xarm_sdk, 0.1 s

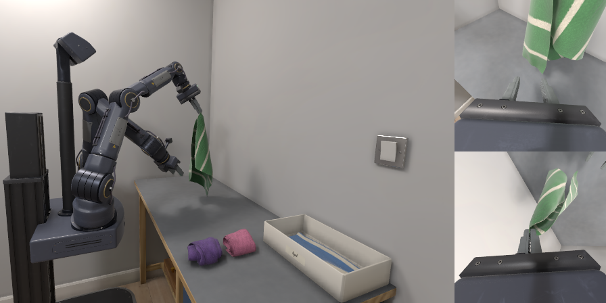R 545 23 1242, 59 -1 -80, -71 48 -52, 2. L 425 -8 938, 63 42 -65, 54 -84 -2, 44. Base. Camera 65 -1225 1231, 46 88 -14, 89 -46 4
right.set_servo_cartesian([545.0, 22.5, 1242.0, -146.9, 16.1, -113.7])
right.set_gripper_position(15)
left.set_servo_cartesian([425.2, -7.8, 938.4, -178.5, -49.5, 31.6])
left.set_gripper_position(338)
base.move(0.0, 0.0, 0.0)

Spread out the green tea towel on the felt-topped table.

right.set_servo_cartesian([547.6, 28.3, 1241.3, -147.8, 17.3, -115.5])
right.set_gripper_position(0)
left.set_servo_cartesian([435.9, -11.3, 936.4, -179.0, -51.5, 35.5])
